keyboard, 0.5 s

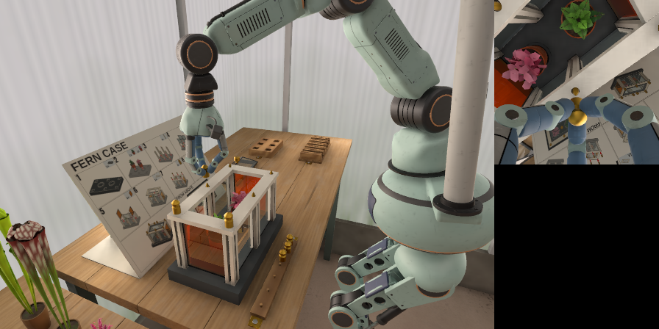R -104 284 601, -1 100 0, -100 -1 5, 8, tips 0 -11 144, 11 6 145, -11 7 145. Base. Camera 504, -1 42 91, 100 2 0

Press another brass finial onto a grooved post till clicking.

> d1 f23 j1 z40
